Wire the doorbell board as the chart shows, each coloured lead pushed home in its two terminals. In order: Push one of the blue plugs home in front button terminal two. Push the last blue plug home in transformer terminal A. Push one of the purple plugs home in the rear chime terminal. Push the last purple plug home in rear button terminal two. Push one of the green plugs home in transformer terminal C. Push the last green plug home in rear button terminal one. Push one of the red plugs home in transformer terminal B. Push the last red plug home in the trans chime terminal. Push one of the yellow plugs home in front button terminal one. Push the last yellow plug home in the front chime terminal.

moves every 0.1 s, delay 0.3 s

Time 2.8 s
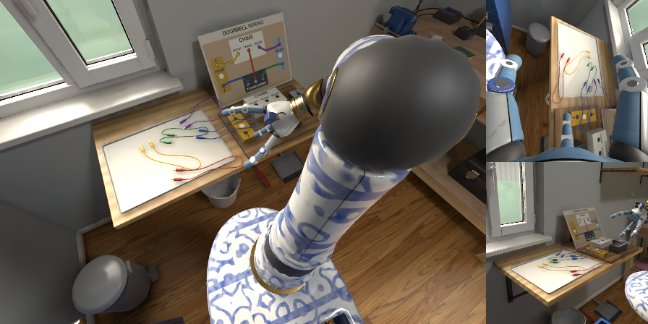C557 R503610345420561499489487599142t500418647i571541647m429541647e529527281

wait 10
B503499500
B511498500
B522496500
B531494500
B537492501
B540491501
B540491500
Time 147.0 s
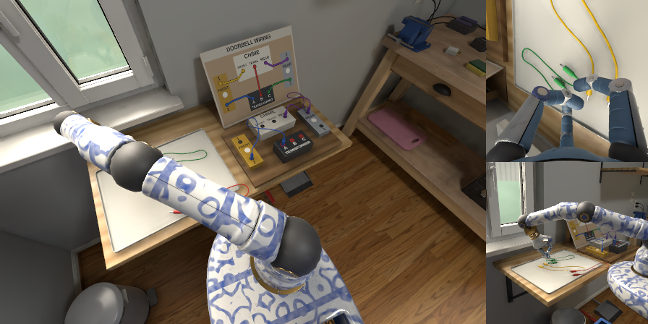C557 R420658355554584508417555487026t500523609i517510633m483510632e452586305

R505505501500498503500
R510511501501495506500
R516516501501493509500t500500501e508467483
R519521501501492510500e510467484
R517520502502494508500
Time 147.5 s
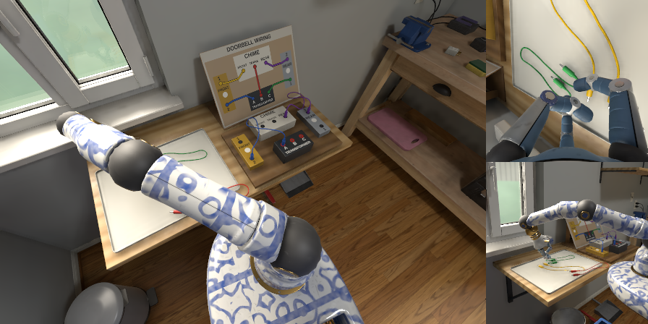C557 R422661355550586510416551485029t500529602i517510633m483510632e453581303

R511517501501496504500
R506512500t500500499
R502507501t500500498
hold
hold
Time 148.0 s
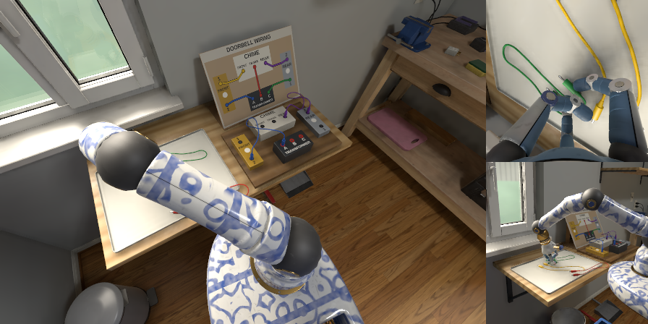C557 R429671356540590516412542477029t500528603i517510633m483510632e456572298

Rt500500501
hold
hold
Ri491495502m508495502
hold
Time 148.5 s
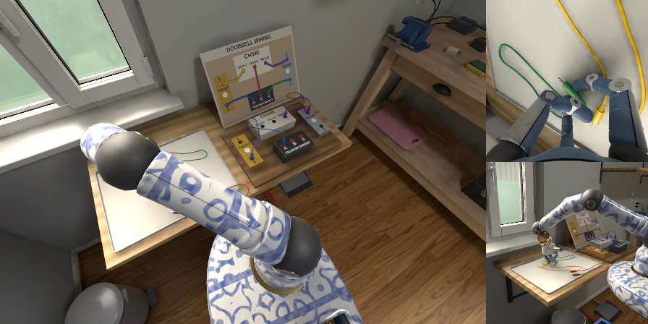C557 R429672356540590516412542478029t500529602i517509633m483510632e455572299

Ri491495502m509495501
Rt500500499i491496501m511494498
Ri489496499m512495497
Ri488498497m513496495
Rm514498494
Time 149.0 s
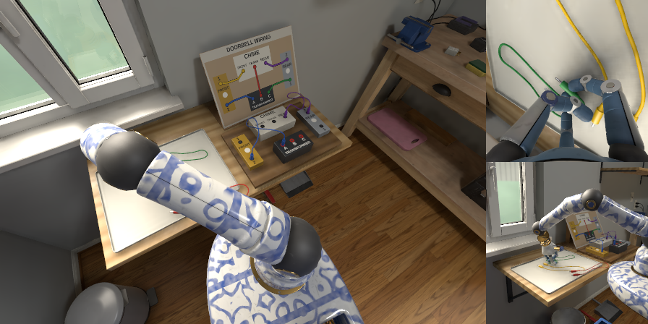C557 R429671356540590516412542478019t500528602i511504637m488505636e455572299

Ri488500495
Rt500500501
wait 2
R501499500
R501495500500500501500
R503488500
R505480500501502502500
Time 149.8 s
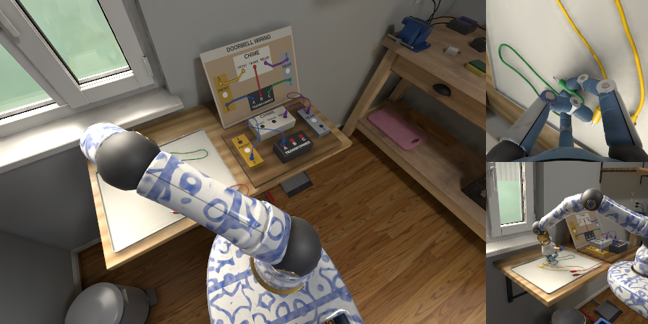C557 R429671356540590516412542478018t500528602i511502639m490503638e456572299

R513474502503505506500
R522470504504507509500
R528467504505509512500
R530466505506510513500
R531466505506511513500
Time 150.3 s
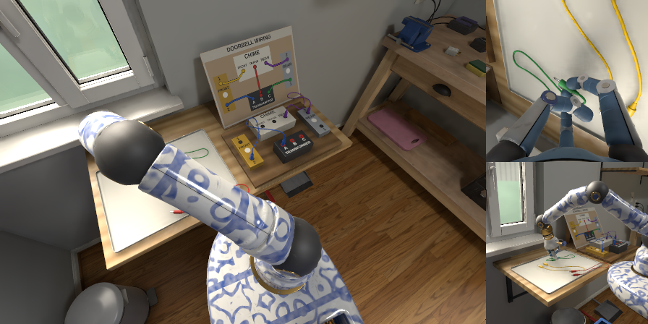C557 R434660357532593517408535485018t500529602i511502639m490504638e463560296

R532466505506511513500
R532468505506511513500
R533471505505512513500
R537478507505512513500
R542487508506512512500
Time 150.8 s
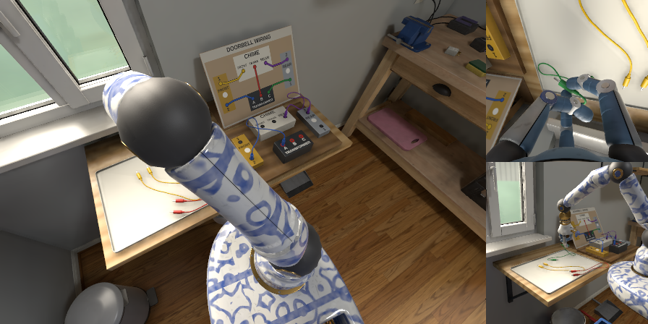C557 R450642360512596524401511507018t500528602i511502639m490504638e486539290

R546495508506512512500
R547499509505511513500
R549500509505512513500
R549500509506512513500
R549501509506512513500
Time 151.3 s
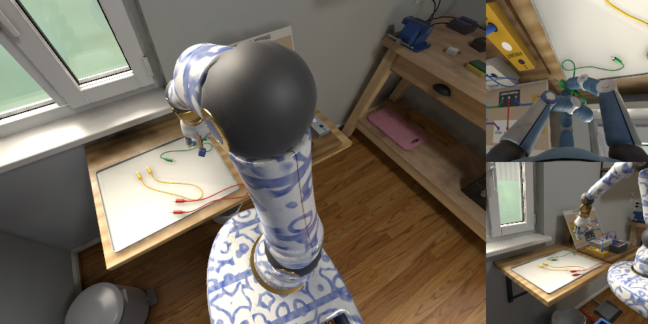C557 R473635365494594533405484528018t500529602i511502639m490504638e509529286

R549501509505512512500
R547501509505512512500
R546501509506512513500e522500496
R547501510506512513500e526502499
R547501510506511512500
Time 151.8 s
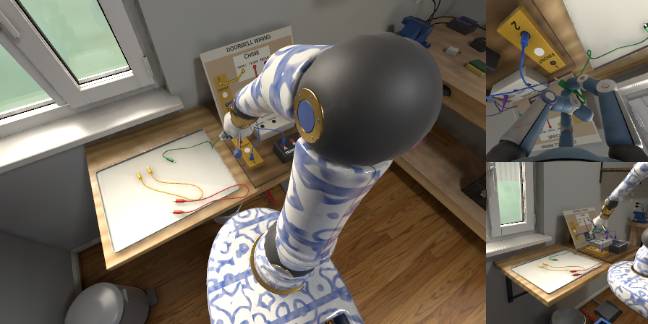C557 R499635370481587545421459545018t500528602i511502639m490504638e526527282

R548502511507511512500
R549503510506512512500
R549502509506512513500
R548501510507512513500
R548501510508511513500
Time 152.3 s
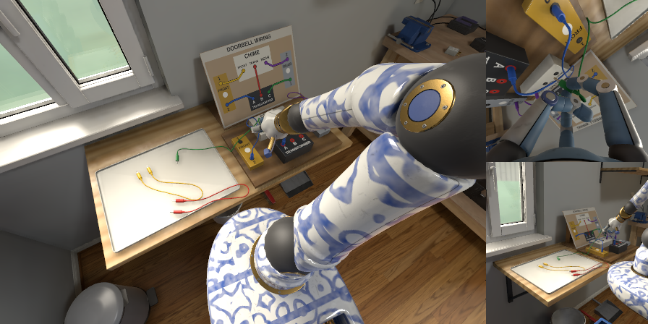C557 R524635376472575560444437553018t500529602i511502639m490504638e555533280

R546502510508511512500
R541507509508511512500
R533514507508510512500
R523518504507508509500
R512518502504505506500e528557487
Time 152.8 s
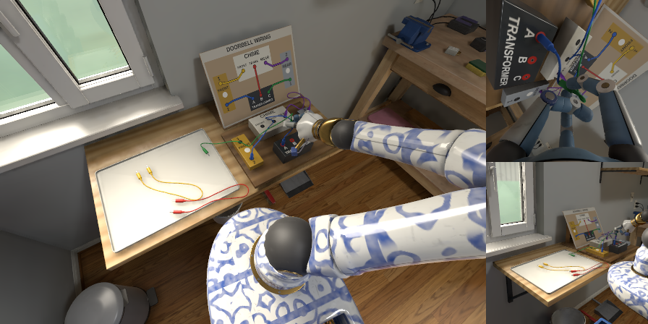C557 R550637381470559575473419552018t500528602i511502639m490504638e591557269

R504513501502502503500e515536494
R501508501e507518498
R500504500e502506500
Re501502500
hold
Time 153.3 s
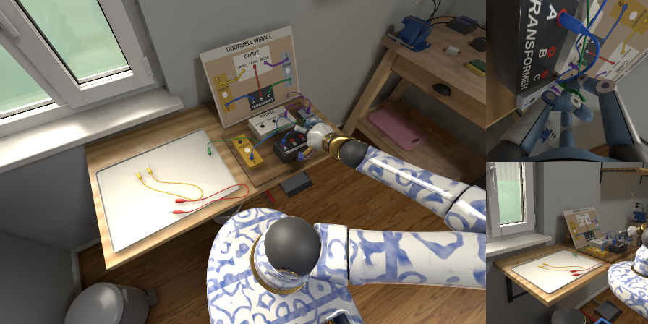C557 R557644383470550581485413548018t500529602i511502639m490504638e604581263

hold
hold
hold
hold
R502501498499501504500
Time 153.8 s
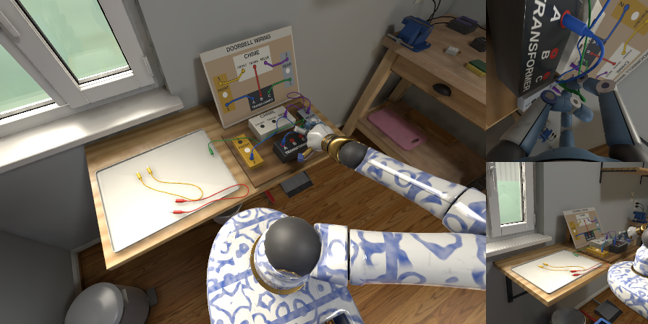C557 R557645383470550581485413548018t500528602i511502639m490504638e605583263

R505503496498501507500
R504505497
R502506500
R501505503
R501503504
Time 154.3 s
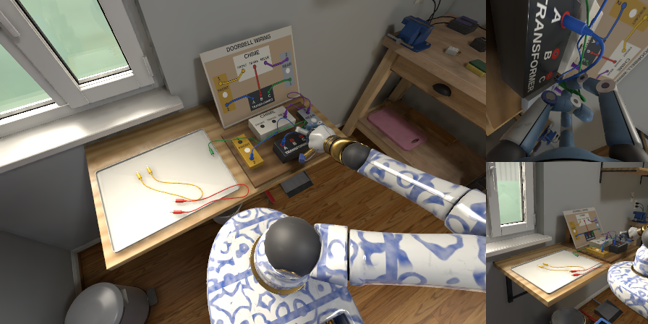C557 R558646381468549581491413549018t500529602i511502639m490504638e605582262

R501502504
R501502503
R501502501
R500502500
R500503498
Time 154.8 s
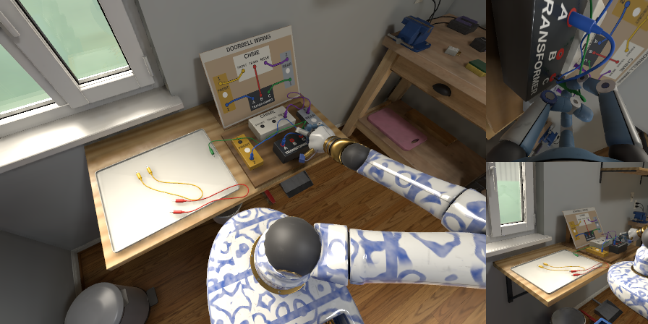C557 R559648383468549581491414549018t500528602i511502639m490504638e606584263

R501504497
R501505498
R500506499
R500505500499501500500
hold
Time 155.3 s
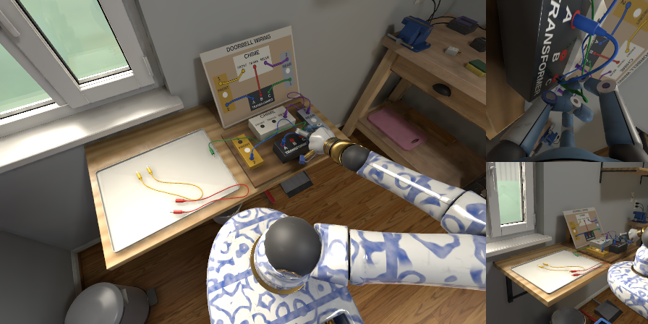C557 R559649382468549581491413549019t500529602i511504640m491507639e606586263

R500501501
hold
hold
hold
hold
